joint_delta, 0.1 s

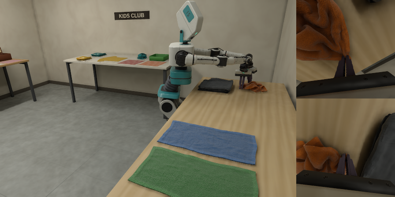R joints 85 -6 -94 39 93 -80 -35, 586 28 814, 2 9 -100, -98 19 0, 6. L joints 85 -2 -99 14 -97 75 -119, 705 197 818, 21 18 -96, -67 74 -1, 5. Torso joints 302. Base. Camera 77 -1894 1436, -17 92 -36, 98 17 -3

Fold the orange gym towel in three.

R498497499495500501498494 L491466494431514495464495
